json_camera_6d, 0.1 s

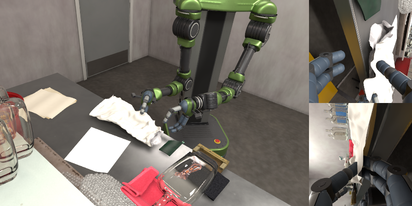R -60 47 1063, -19 61 -77, -22 73 64, 0, tips 0 -7 145, 12 5 146, -12 5 147. L 66 97 996, -73 67 -10, -46 -60 -65, 50, tips 0 34 145, 12 -33 147, -12 -33 146. Camera 1403, 7 -83 -55
{"right": {"position": [-0.060, 0.047, 1.063], "rotation": [-0.956, -0.293, 0.001, -0.224, 0.733, 0.642], "gripper": 0.000, "thumb": [0.000, -0.007, 0.145], "index": [0.012, 0.005, 0.146], "middle": [-0.012, 0.005, 0.147]}, "left": {"position": [0.066, 0.097, 0.996], "rotation": [0.499, 0.433, -0.751, -0.460, -0.602, -0.653], "gripper": 0.050, "thumb": [0.000, 0.034, 0.145], "index": [0.012, -0.033, 0.147], "middle": [-0.012, -0.033, 0.146]}}

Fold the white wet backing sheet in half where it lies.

{"right": {"position": [-0.059, 0.046, 1.063], "rotation": [-0.956, -0.293, 0.002, -0.223, 0.733, 0.643], "gripper": 0.000, "thumb": [0.000, 0.003, 0.141], "index": [0.012, -0.001, 0.144], "middle": [-0.012, -0.004, 0.143]}, "left": {"position": [0.066, 0.097, 0.996], "rotation": [0.499, 0.433, -0.751, -0.460, -0.602, -0.653], "gripper": 0.050, "thumb": [0.000, 0.034, 0.145], "index": [0.012, -0.033, 0.147], "middle": [-0.012, -0.033, 0.146]}}
